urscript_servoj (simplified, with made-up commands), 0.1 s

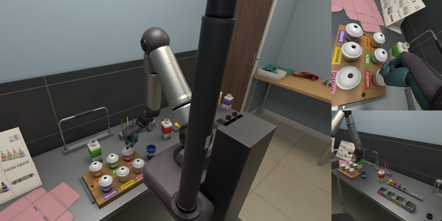R joints 0 43 -11 123 -87 -42 25, 425 49 142, 0 0 -100, 50 87 0, 0, tips 35 65 102, 21 42 64, 5 41 64, -10 38 59, -22 37 55. Torso joints 815. Base. Camera -253 426 828, 64 -57 -52, -64 -77 5
servoj([0.0045, 0.7532, -0.1931, 2.1436, -1.5208, -0.7247, 0.4374])
rq_move(255)
set_thumb([0.035, 0.065, 0.102])
set_index([0.021, 0.042, 0.064])
set_middle([0.005, 0.041, 0.064])
set_ring([-0.010, 0.038, 0.059])
set_little([-0.022, 0.037, 0.055])
set_torso([0.815])
set_base([0.000, 0.000, 0.0000])

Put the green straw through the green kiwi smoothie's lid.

servoj([0.0052, 0.7540, -0.1930, 2.1434, -1.5201, -0.7257, 0.4363])
set_thumb([0.033, 0.049, 0.114])
set_index([0.021, 0.039, 0.090])
set_middle([0.006, 0.041, 0.066])
set_little([-0.021, 0.036, 0.055])
set_base([0.000, 0.000, 0.0001])
